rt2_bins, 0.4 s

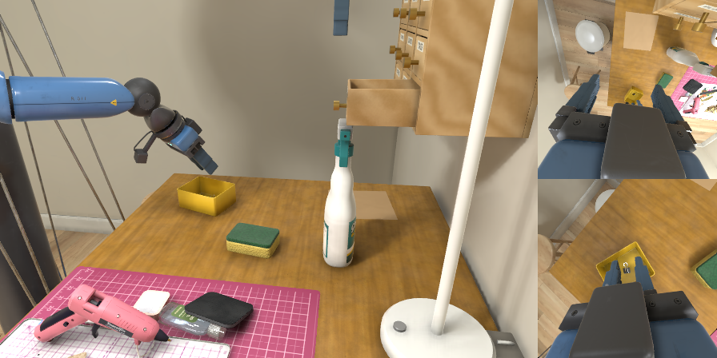R 386 107 111, 38 45 -81, 77 -64 0, 28. L 682 215 403, 0 0 -100, 0 -100 0, 94. Camera 691 -689 442, -18 90 -40, 98 18 -2

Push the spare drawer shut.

0 171 95 184 140 115 85 180 128 128 128 128 128 128 0
